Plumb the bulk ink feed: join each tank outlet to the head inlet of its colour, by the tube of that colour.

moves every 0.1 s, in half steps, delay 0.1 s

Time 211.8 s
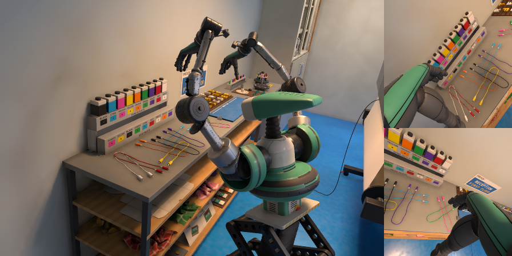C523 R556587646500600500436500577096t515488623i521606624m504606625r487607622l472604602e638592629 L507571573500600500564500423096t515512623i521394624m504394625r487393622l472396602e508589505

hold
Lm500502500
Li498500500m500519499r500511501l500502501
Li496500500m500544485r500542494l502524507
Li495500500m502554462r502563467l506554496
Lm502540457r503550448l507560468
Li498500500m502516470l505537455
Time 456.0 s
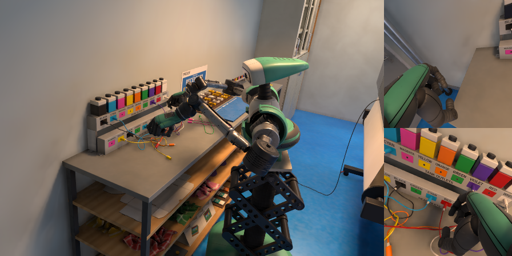C523 R487649659478594476414493550013t517527606i517567607m506543574r490540566l479539560e575624724 L476633540478596516595518526013t517473606i517433608m506457574r490460566l479461560e568617479

R463546414491494500500e439520457
R464552417491494500500
R465556419491494500500
R469566428492496498500
R473570439492496498500
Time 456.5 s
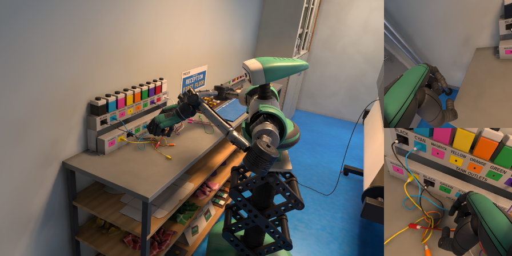C523 R477663636481592467411498545013t517527606i517567607m506543574r490540566l479539560e558631713 L476633540478596516595518526013t517473606i517433608m506457574r490460566l479461560e568617479

R481568454494496499500e481528472
R488560471
R495544488499500502500
R500528496
R500512500
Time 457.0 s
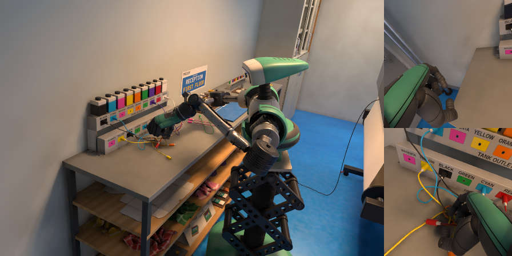C523 R474678627483591464410500544013t517527606i517567607m506543574r490540566l479539560e553638705 L476633540478596516595518526013t517473606i517433608m506457574r490460566l479461560e568617479

hold
hold
hold
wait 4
R493504492512498495500t500501500i500499500
R489508483527496487500t500504499i500497499m500500499r500500499l500500499
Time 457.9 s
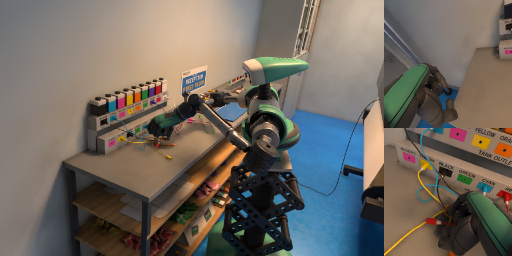C523 R473679627483592464410500544013t517527606i517567607m506543574r490540566l479539560e553639705 L476633540478596516595518526013t517473606i517433608m506457574r490460566l479461560e568617479

R486514475540494482500t500501500i500499500m500500501r500500501l500500499
R487522473544492480500t500503499i500497499m500500499r500500499e447474424
R490528479534494486500t500500501i500499501m500500501r500500501l500500501
R493528487519498494500t500501500i500498500r500500499l501500500
R498522495t500500501i500499501r500500501l500500501
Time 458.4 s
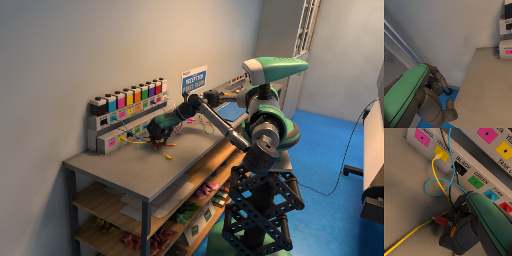C523 R471685622497600494408500539009t517530606i518564607m507543574r490540566l479539559e542635690 L476633540478596516595518526013t517473606i517433608m506457574r490460566l479461560e568617479

R499514497501500498500t500501500i500499500
R500508500t501503499i501496499m500500498r500500499l500500499
Rt500504500i500495500m499500500r499500500l501500500
Rt500504500i500495500m500500501r500500501
Ri500496501r500500501l500500501
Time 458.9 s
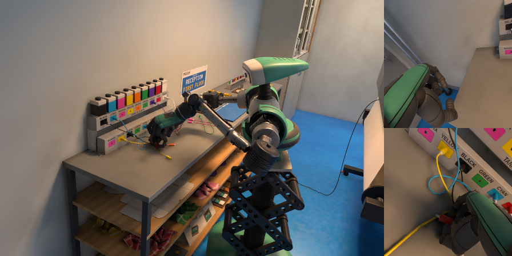C523 R471688622498600495408500539004t517533606i518560608m506543573r490540566l479539559e541636687 L476633540478596516595518526013t517473606i517433608m506457574r490460566l479461560e568617479

Rt500499499i500499499
Rt501503498i501495497m500500498r500500498l500500498
Rt501507497i501492496m500500497r500500497
Rt501508497m500500497r500500497l501500497
Ri501493497m500500497r500500497l501501497
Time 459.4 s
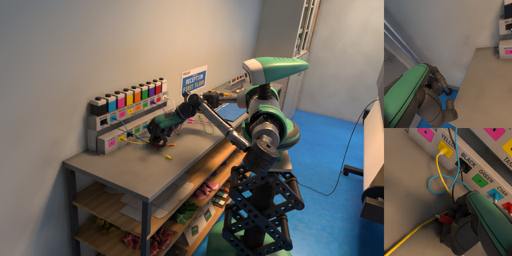C523 R470688622498600495408500539002t518534606i518558607m507543572r490540564l479539558e541636687 L476633540478596516595518526013t517473606i517433608m506457574r490460566l479461560e568617479

R500498500m500500497r500500497
Rt501507497m500500497r500500497l501500498
Ri502492496m500500497r500500497l500500498
hold
Rm500500497r500501497l500500498
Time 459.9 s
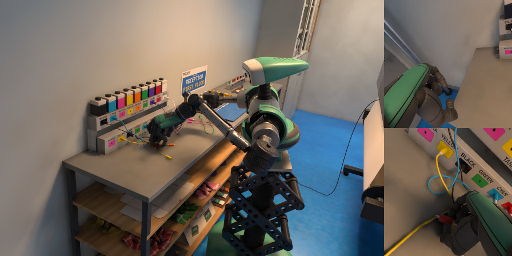C523 R470688622498600495408500539001t518534606i519558608m507543567r490540560l479540554e541636687 L476633540478596516595518526013t517473606i517433608m506457574r490460566l479461560e568617479

hold
Rt501510496i501490495m500501498l500501498
R500488500t502518490i502483489r499502499l500501499
R500472500t504527482i505476481l500501500
R502444505499508502500t504527481i505475480m500501499l500501500
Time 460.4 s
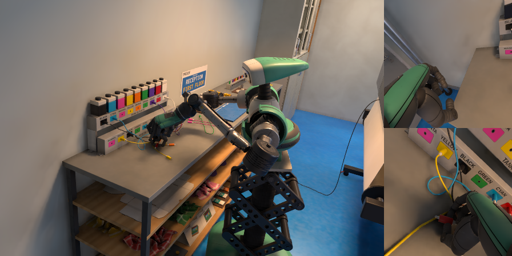C523 R470686622498600495408500539000t517535605i520557607m507544564r490542557l478541552e541636687 L476633540478596516595518526013t517473606i517433608m506457574r490460566l479461560e568617479

R503420511496518503500r500501499l500501499e495466504
R504404522494534504500e495460502
R505402534491548504500i506475481m500500499e496464503
R509408547490554506500e499468506
R513418563491556509500e505470516
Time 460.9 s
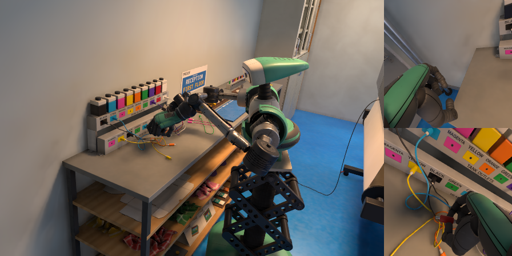C523 R471664627493599491422500563000t516537604i519557607m507545563r490543556l478542551e540628688 L476633540478596516595518526013t517473606i517433608m506457574r490460566l479461560e568617479

R515430577493558510500e512458529
R516444591495558511500e518442539
R518460597495556511500e526436545
R518472601495556511500e532438543
R519484604497558510500e535444541
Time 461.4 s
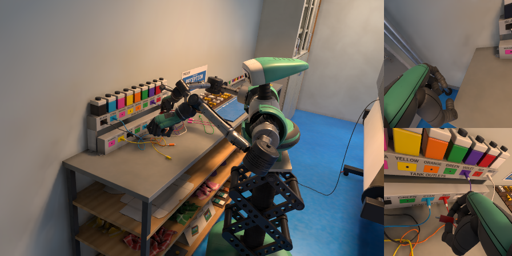C523 R475650649478597491463500593000t516537604i518557607m507545563r490543556l478542551e544616697 L476633540478596516595518526013t517473606i517433608m506457574r490460566l479461560e568618479

R519494604499558511500e535452536
R517500603499556511500e533452528
R517502603499556511500e531454523
R514504604501556512500e528462516 Le498498499
R511504602503556511500e519480512
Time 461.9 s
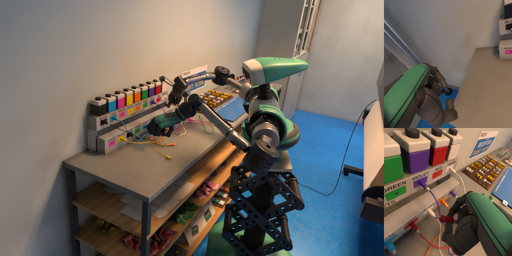C523 R479649677467594504515501599000t516537604i518557608m507545563r490543556l478542551e554603706 L476633540478596516595518526013t517473606i517433608m506457574r490460566l479461560e568618479

R507510600504552509500e510502512
R500516597504544509500e506512514
R494520582504528505500
R487522565
R486520540
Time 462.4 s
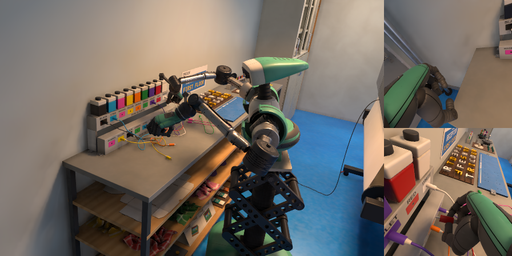C523 R478652702465591520550500587000t516537604i518557608m507545563r490543556l478542551e557602709 L476633540478596516595518526013t517473606i517433608m506457574r490460566l479461560e568617479

R489516521
R494508508
hold
hold
hold
hold
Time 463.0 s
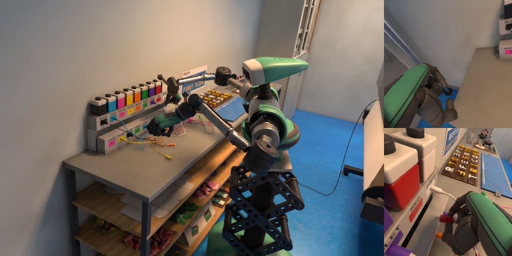C523 R476655707465591520549500587000t516537604i518557608m507545563r490543556l478542551e557604710 L476633540478596516595518526013t517473606i517433608m506457574r490460566l479461560e568617479

R487498504500508500500
R473496509500516500500
R469496509500518500500
R473496509500518500500
R483498507500512500500
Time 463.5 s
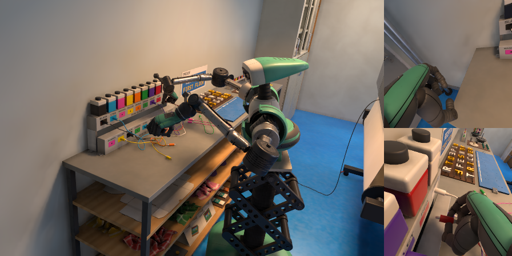C523 R471655708467592523558500581000t516537604i518557608m507545563r490543556l478542551e552605705 L476633540478596516595518526013t517473606i517433608m506457574r490460566l479461560e568617479

hold
hold
hold
R493496505
R488496510
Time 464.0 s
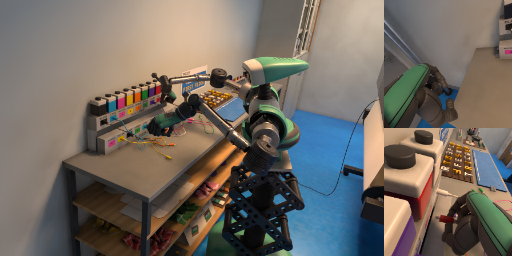C523 R470655709468592524561500579000t516537604i518557608m507545563r490543556l478542551e550606702 L476633540478596516595518526013t517473606i517433608m506457574r490460566l479461560e568617479

R487498507
R490500506
R494500504
R496500503
R495498502500498500500
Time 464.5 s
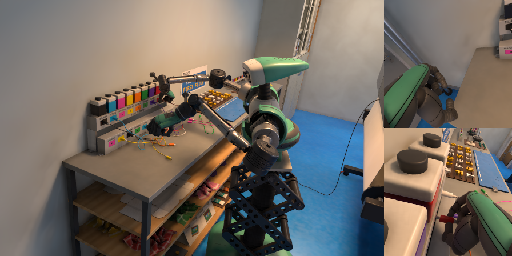C523 R467655711468592524561500579000t516537604i518558608m507545563r490543556l478542551e548606701 L476633540478596516595518526013t517473606i517433608m506457574r490460566l479461560e568617479

R492498503500494500500
R487500504500486500500
R484500505500478500500
R485500503500482500500e508490506
hold
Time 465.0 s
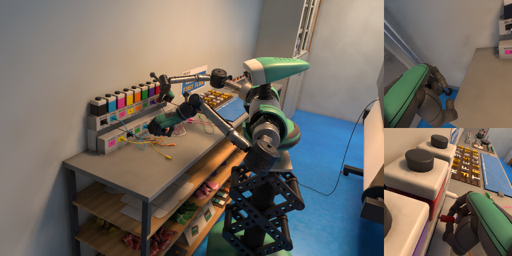C523 R466654712466592521552500585000t515538603i518559608m507545563r490543556l478542551e549606702 L477633540478596516595518526013t517473606i517433608m506457574r490460566l479461560e568617479

hold
hold
R480500499500502500500
R474500498500506500500
R471500499500508500500t507523485i507472479
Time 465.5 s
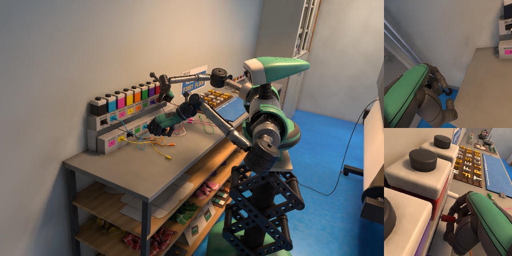C523 R465655711466592521553500585000t514540602i518560608m507545563r490543556l478542551e549605702 L477633540477596516595518526013t517473606i517433608m506457574r490460566l479461560e568617479

R470498502499508502500
hold
R479496505t508520488i508470475
R485494503500500500500
hold
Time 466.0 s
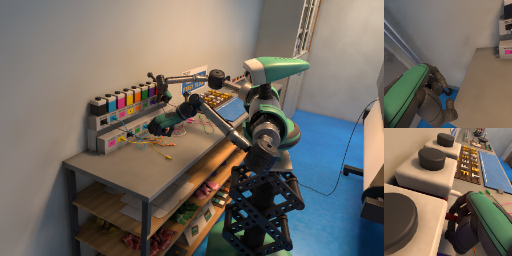C523 R463655711467592522557500582000t513543601i518561610m507546562r490543556l478542551e546607697 L477633540477596516595518526013t517473606i517433608m506457574r490460566l479461560e568617479

hold
R493496505502494501500
R503494508502488501500
R510494507500488500500
R513494505500488500500
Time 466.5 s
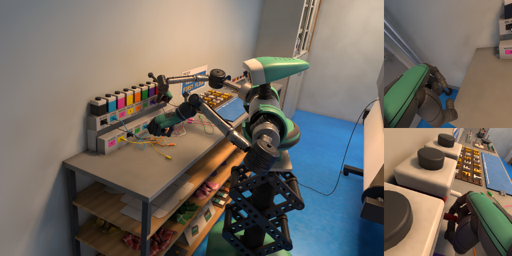C523 R463655711466592521553500585000t514542601i518560610m507545562r490543556l478542551e548606699 L476633540478596516595518526013t517473606i517433608m506457574r490460566l479461560e568617479

hold
hold
hold
Rt506518489i507473478m500500501l500500501
Rt504506498i503485488m500501504r500499504l501498502
R506492505t503492505i501501496m500499506r500496506l500499504
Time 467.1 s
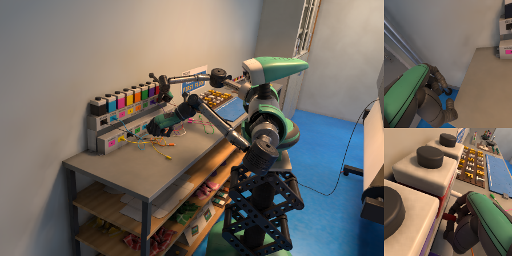C523 R464655711466592520550500587000t515541602i518559610m507545562r490543556l478542551e550606702 L476633540478596516595518526013t517473606i517433608m506457574r490460566l479461560e568617479

R504492505t502488504i499508498m500499507r500498505l501499505
Rt501487504i497509497m500499506r500499504l500499503
R500498500t501490502i498507499m499500506l500500502
Rt500497501i499502500m500499505r500500502l500500502
Rt500501500i500499501m500499503r500500502
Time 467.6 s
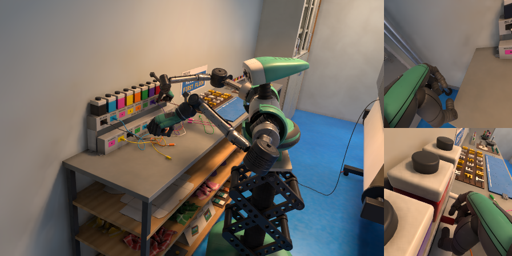C523 R465654712465591520550500587016t518525607i517568607m506544572r490540563l478540557e550605703 L476633540478596516595518526013t517473606i517433608m506457574r490460566l479461560e568617479

Rr500500502
Rt500501499i500499500r500500502l501500501
R500502500
hold
Rl500499501
Rm499501501
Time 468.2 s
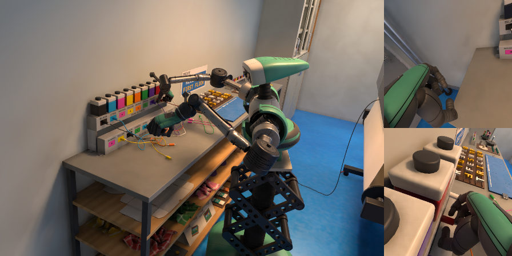C523 R465654712465592520550500587013t518527606i517567608m506543574r490540566l479540559e550605703 L476633540478596516595518526013t517473606i517433608m506457574r490460566l479461560e568617479

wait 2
R509492496m500500502
R521482490500498500500
R537472490499486497500m501500500
R550466490501470494500
R554464491502454492500m500500499e570472556
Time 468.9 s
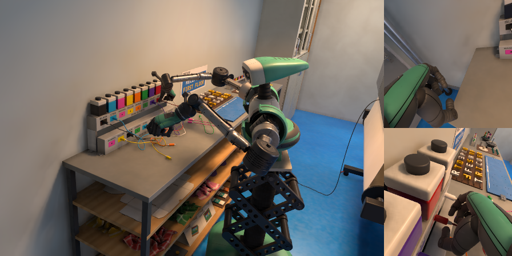C523 R469651710465592519546500589013t518527606i517567608m506543575r490540566l479539560e554603706 L476633540478596516595518526013t517473606i517433608m506457574r490460566l479461560e568617479

R553468493503442490500
R552472495505438489500
R552472495505438489500
R552474495507438490500
R552474495508438493500
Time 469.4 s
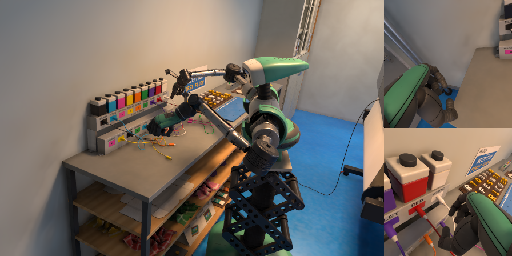C523 R483643708467594505498494600013t518527606i517567608m506543574r490540566l479539560e575600721 L476633540478596516595518526013t517473606i517433608m506457574r490460566l479461560e568617479

R552474495508438493500
R553476498509438496500
R552478500509438496500
R550478499510440498500
R544480498508448497500
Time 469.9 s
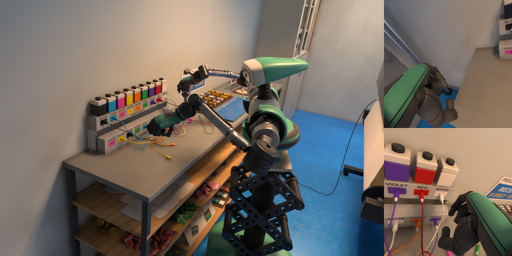C523 R497637707471596496444487582013t518527606i517567608m506543574r490540566l479539560e599609731 L476633540478596516595518526013t517473606i517433608m506457574r490460566l479461560e568617479

R537484499507458499500
R524490501504470500500
R513494500503482499500
R507496499501492498500
hold
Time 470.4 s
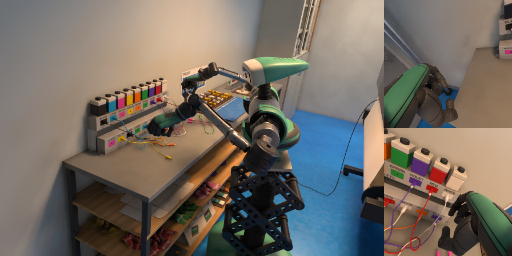C523 R505633707474596493420483557013t518527606i517567608m506543574r490540566l479539560e612617732 L476633540478596516595518526013t517473606i517433608m506457574r490460566l479461560e568617479

R500500500500500500500
hold
hold
B500498493
B500495481
B500490467
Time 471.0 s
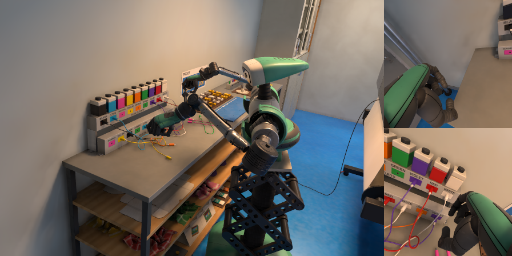C523 R507633708474596493420483557013t518527606i517567608m506543574r490540566l479539560e613617732 L475633542478596516595518524013t517473606i517433608m506457574r490460566l479461560e567617480

B500486455
B499483444
B499481435
B499479429
B499478425
